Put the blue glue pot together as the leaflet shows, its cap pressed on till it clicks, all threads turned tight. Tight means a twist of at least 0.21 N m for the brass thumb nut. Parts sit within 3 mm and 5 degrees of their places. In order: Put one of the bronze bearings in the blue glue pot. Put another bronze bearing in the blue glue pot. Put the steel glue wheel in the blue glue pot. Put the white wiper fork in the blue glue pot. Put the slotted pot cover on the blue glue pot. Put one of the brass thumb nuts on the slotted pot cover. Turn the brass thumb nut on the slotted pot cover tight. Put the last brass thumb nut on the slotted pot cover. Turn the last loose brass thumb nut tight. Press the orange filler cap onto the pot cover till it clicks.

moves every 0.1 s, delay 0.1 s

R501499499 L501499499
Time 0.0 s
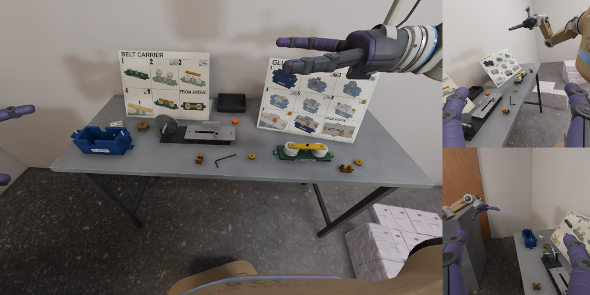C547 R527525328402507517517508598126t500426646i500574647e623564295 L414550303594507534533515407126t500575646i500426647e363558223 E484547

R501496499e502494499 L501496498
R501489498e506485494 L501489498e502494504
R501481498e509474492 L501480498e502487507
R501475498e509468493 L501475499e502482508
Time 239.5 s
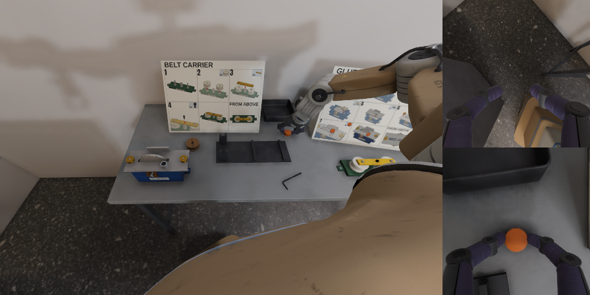C553 R577646386507593536598500482026t500479646i500521646e601544330 L366605256472594521560500580036t500527646i500474646e366526194 E471553

R494477495
R486472490499497501500
R472472482498495501500
R459475474498492501500
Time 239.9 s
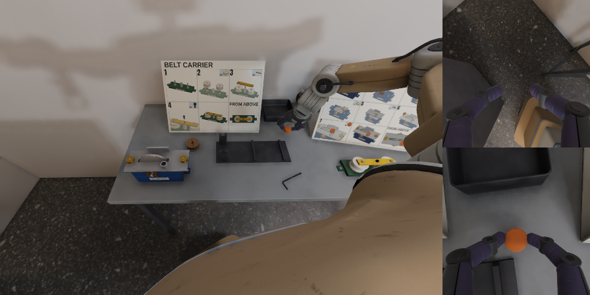C553 R571636383504593536599501486026t500479646i500521646e604540328 L366605256472594521560500580036t500527646i500474646e366526194 E471553

R448479468498490502500e486489510
R444482467498488502500
R441483468497486501500
R439484470497484501500
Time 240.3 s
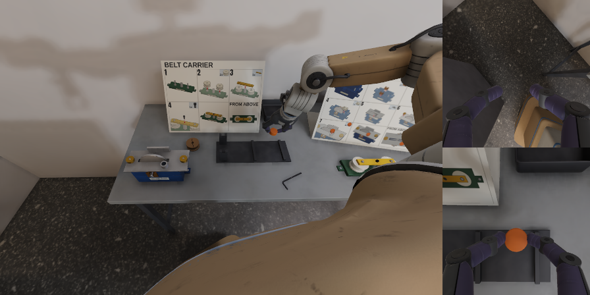C553 R548628370496594534600503503026t500479646i500521646e597536333 L366605256472594521560500580036t500527646i500474646e366526195 E471553

R437485471498483501500
R438486472499483501500
R438486471499482501500e450489515
R438485471499481500500
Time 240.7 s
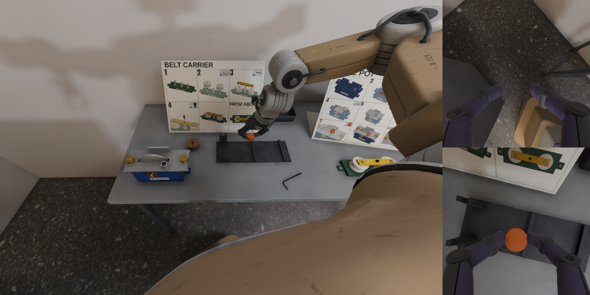C553 R522622358487595530596504528026t500479646i500521646e579533340 L366605256472594521560500580036t500527646i500474646e366526194 E471553

R439486470500480500500
R440487470500479500500
R441487471500479500500
R440487471501479501500
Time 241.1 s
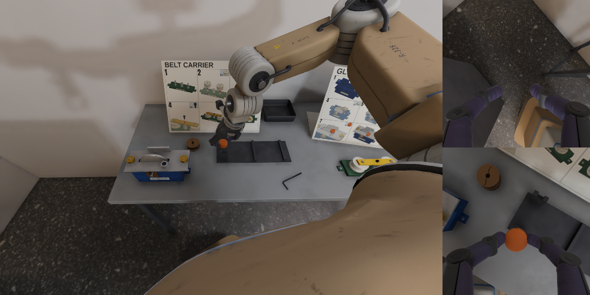C553 R496617346480595525583503555026t500479646i500521646e557529342 L366606256472594521560500580036t500527646i500474646e367526194 E471553

R439488473502479501500
R437489476502479501500
R437492480502481501500e451497484
R440496483503482502500e453499481
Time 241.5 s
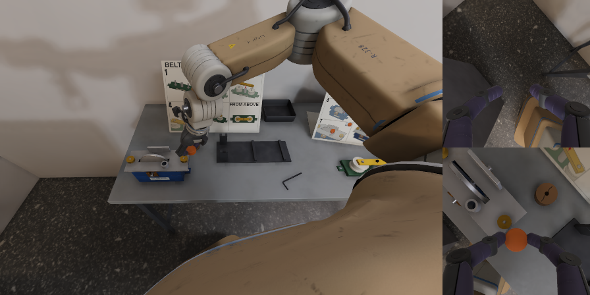C553 R469613335473594520563502577026t500479646i500521646e535527337 L366606256472594521560500580036t500527646i500474646e367526194 E471553

R451504487503485502500
R464511491502488502500
R480516495501493502500
R494515498501497501500
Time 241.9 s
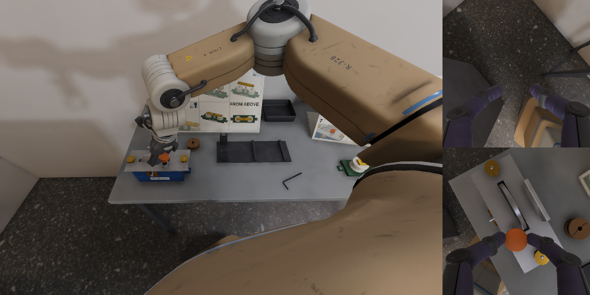C553 R452617331468593517549500587026t500479646i500521646e523530331 L366606256472594521560500580036t500527646i500474646e367526195 E471553

R500509500
hold
hold
hold
R502499500
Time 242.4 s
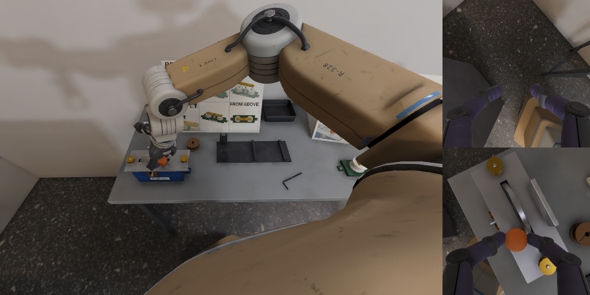C553 R451620331468593518548500588026t500479646i500521646e522532330 L366605256473594521560500580036t500527646i500474646e367526195 E471553

hold
R504499501
hold
R503499500
hold
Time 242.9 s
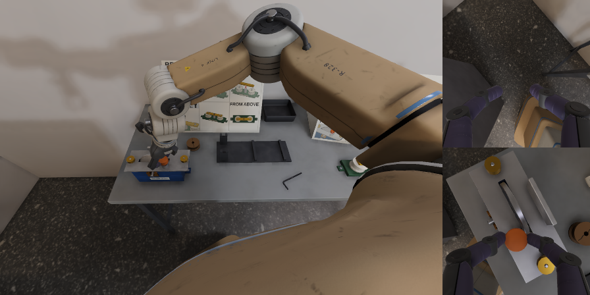C553 R452620331468593518548500588026t500479646i500521646e523532331 L366605256473594521560500580036t500527646i500474646e367526195 E471553

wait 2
R501501498500500501500
R501502498500500502500
R502503498
R502503499
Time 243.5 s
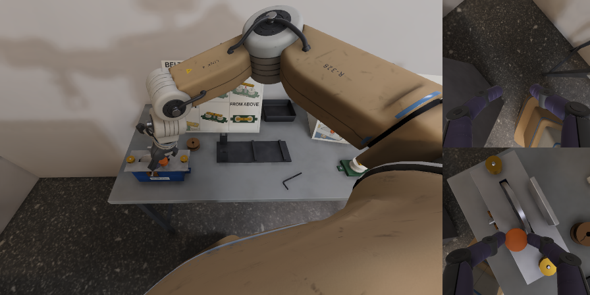C553 R452621331466592518548501588026t500479646i500521646e523533331 L366605256473594521560500580036t500527646i500474646e367526195 E471553

R501504499
R501504499
R502504500
R502503500
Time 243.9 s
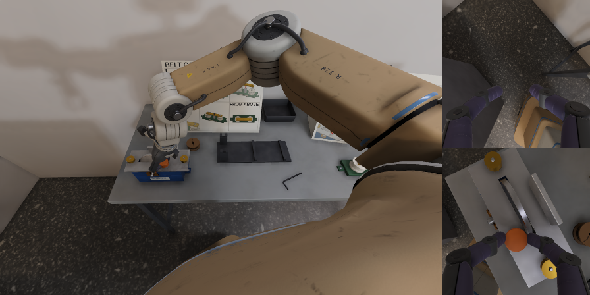C553 R452624331466592518548501588026t500479646i500521646e523535331 L366606256473594521560500580036t500527646i500474646e367526195 E471553

R502503499
R501503499
R501502499
hold
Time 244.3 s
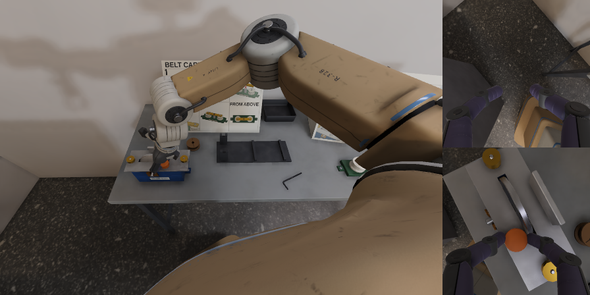C553 R451625331466592518548501588026t500479646i500521646e523536331 L366605256472594521560500580036t500527646i500474646e367526195 E471553

R502498499
hold
hold
hold
hold
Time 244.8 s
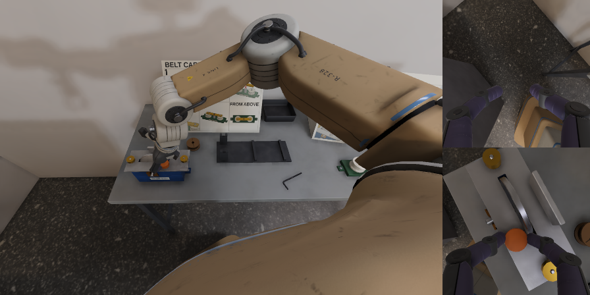C553 R452625331466592518548501588026t500478646i500521646e523536331 L366606256473594521560500580036t500527646i500474646e367526195 E471553

hold
R502500499t500520492i500471488
R502501499t500530486i500459477
R502502499t500530485i500458476
R502503499t500530485
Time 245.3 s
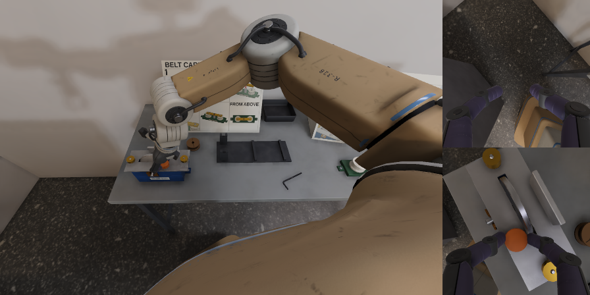C553 R452625331466592518548501588025t500479645i500520646e523536331 L366605256473594521560500580036t500527646i500474646e367526195 E471553

R503504500
R503505500
R503505500
R503506500
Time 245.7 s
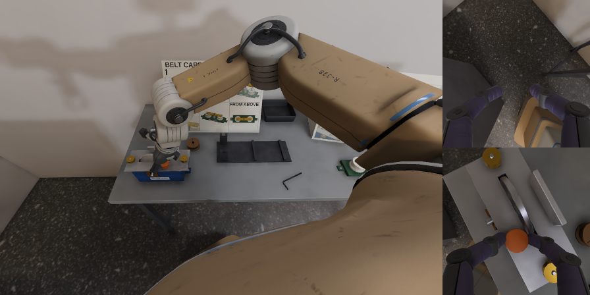C553 R451626331466592518548501588024t500480645i500521646e523537331 L366606256472594521560500580036t500527646i500474646e367526195 E471553

R503506499
R502498500500500500500
R503498499
hold
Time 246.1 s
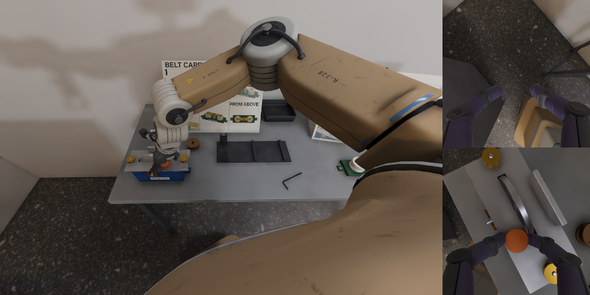C553 R451625331466592518548501588024t500480645i500520646e523536331 L366606256473594521560500580036t500527646i500474646e367526195 E471553

hold
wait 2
R503498499
R503496499
hold
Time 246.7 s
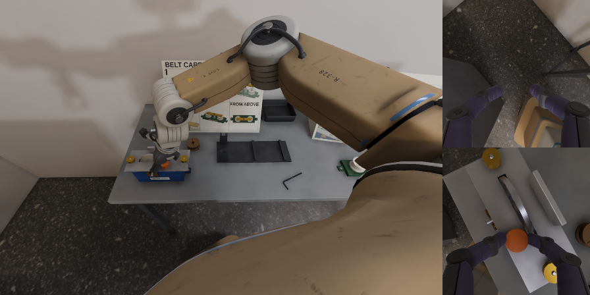C553 R452625331466592518548501588024t500480645i500521646e523536331 L366605256473594521560500580036t500527646i500474646e367526195 E471553

hold
R502498499
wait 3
R502499499
hold
R502498499
hold
Rt500527487i500459477
Rt500514495i500478492
Rt500499500i500500501
Rt500498500i500502500
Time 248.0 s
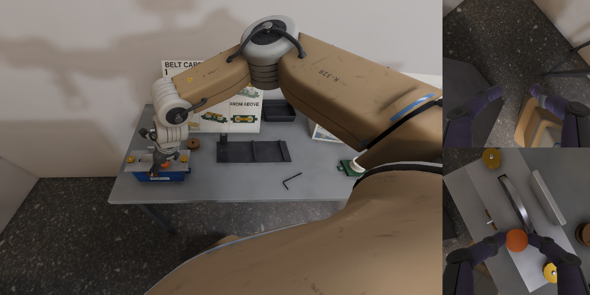C553 R452625330466592518548501588026t500479645i500522647e523536331 L366605256473594521560500580036t500527646i500474646e367526194 E471553

Rt500496500i500504500
R501499500t500494500i500506499
Rt500493500i500506499
Rt500496501i500504500
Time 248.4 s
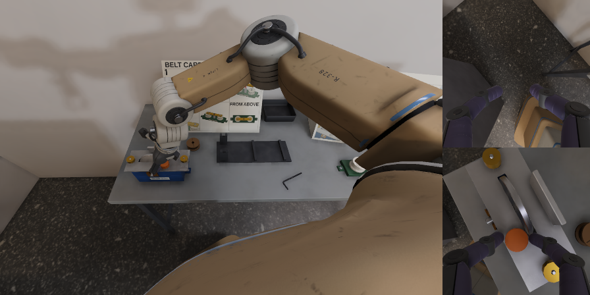C553 R451625331466592518548501588038t500473645i500527646e523536331 L366605256473594521560500580036t500527646i500474646e367526195 E471553

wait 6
R501498499
hold
hold
R501497500
R502491500
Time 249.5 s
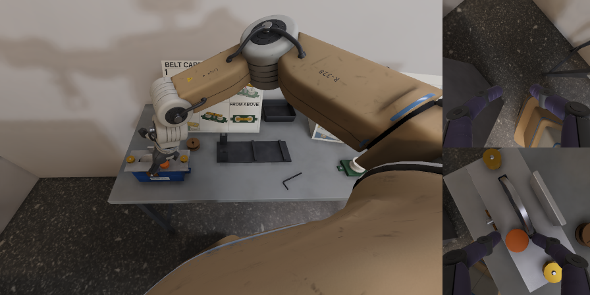C553 R451625331466592518548501588042t500471646i500529647e523536331 L366605256473594521560500580036t500527646i500474646e367526195 E471553

R505482500
R510472502500502499500
R517464505499504499500t500494500i500505500
R529463511499506499500t500485500i500514500
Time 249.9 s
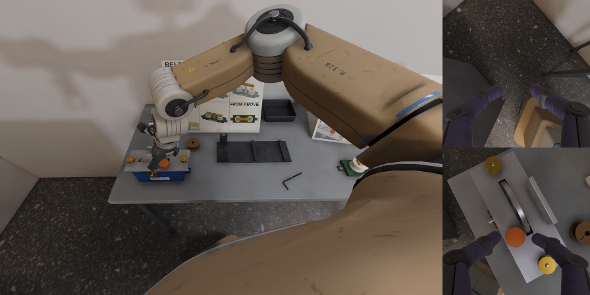C553 R454617331467592519550501587042t500471646i500529647e526529333 L366605256473594521560500580036t500527646i500474646e367526195 E471553

R540465515499509498500
R548471519499511497500
R552477521498512497500
R551483520498512497500
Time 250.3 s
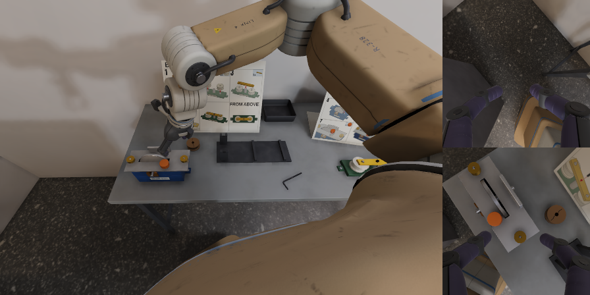C553 R470604338471593521561501579069t500457646i500542647e542520338 L366605256473594521560500580036t500527646i500474646e367526195 E471553

R545489517499511497500
R534494513499508498500
R522497508499505498500
R512498504
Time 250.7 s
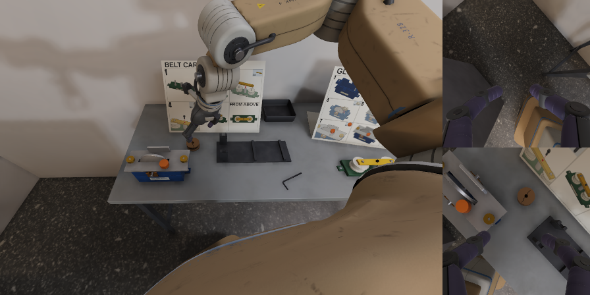C553 R486600345476594523571500571070t500456646i500543647e553518339 L366605256473594521560500580036t500527646i500474646e367526194 E471553

hold
hold
hold
hold
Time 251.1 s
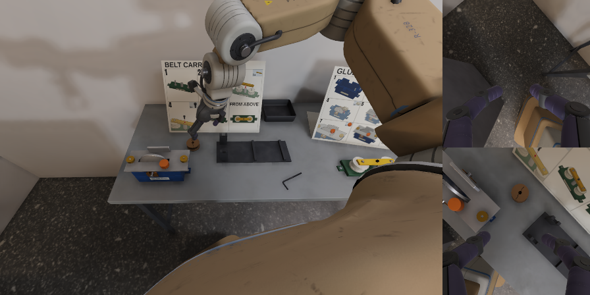C553 R488600346478595523572500570070t500456646i500543647e554518339 L366606256473594521560500580036t500527646i500474646e367526194 E471553

hold
hold
hold
hold
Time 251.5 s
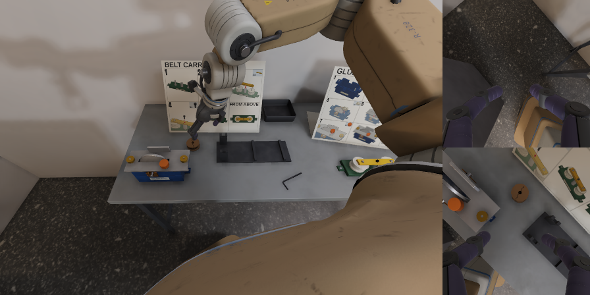C553 R488600346478595523572500570070t500456646i500543647e553518339 L366605256473594521560500580036t500527646i500474646e367526194 E471553

hold
hold
hold
hold
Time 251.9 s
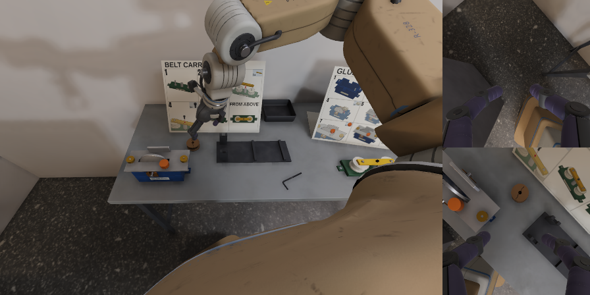C553 R488600346478595523572500570070t500456646i500543647e553518339 L366605256473594521560500580036t500527646i500474646e367526194 E471553

done
